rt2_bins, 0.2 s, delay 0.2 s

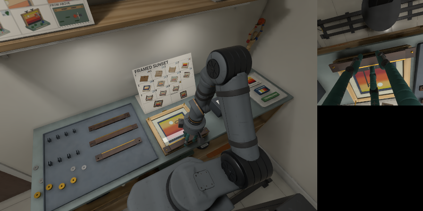R 290 -181 55, 0 0 -100, -52 85 0, 48. Base. Head -26 50. Camera 9 136 824, 58 -28 -77, -43 -90 0

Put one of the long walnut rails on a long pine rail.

0 127 128 123 128 128 128 178 128 128 128 128 128
